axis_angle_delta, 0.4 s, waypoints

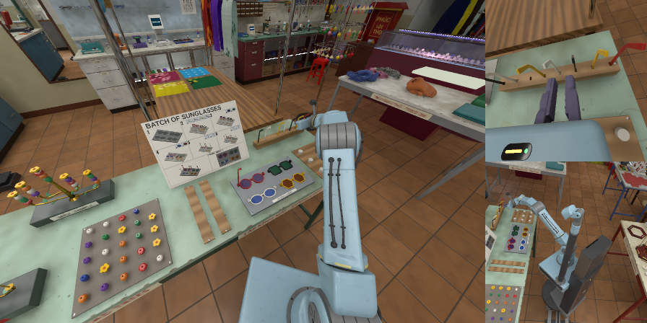R 834 102 133, 63 60 -49, 69 -72 0, 14. Base. Head 15 46. Camera 18 205 613, 67 18 -72, 26 -97 0

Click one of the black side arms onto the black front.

position: 1.9 -0.8 -0.3; rotation: 0.69 -0.72 0.03 2.3
base: 0.0 0.0 0.0
head: -0.2 0.0
